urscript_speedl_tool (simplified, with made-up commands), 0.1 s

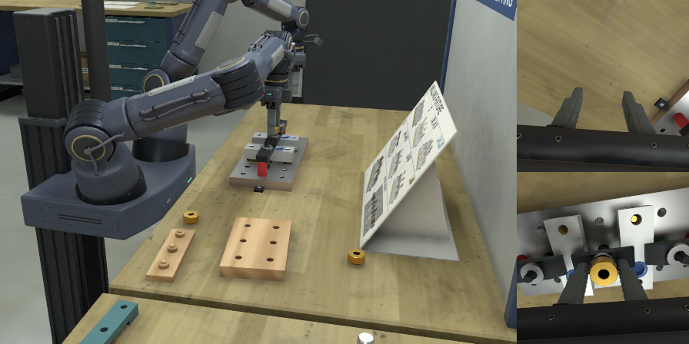R 47 455 1434, -1 100 0, 25 1 97, 38. L 114 427 1776, 0 100 0, 27 0 -96, 49. Base. Camera 559, 1 38 93, 100 -1 0

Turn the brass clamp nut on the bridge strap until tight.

right: speedl(in_tool([-0.003, -0.006, -0.006, -0.06, -0.01, -2.05]), a=5)
right: rq_move(166)
left: speedl(in_tool([0.000, 0.000, 0.000, 0.00, 0.00, 0.00]), a=5)
left: rq_move(141)
set_base([0.000, 0.000, 0.00])
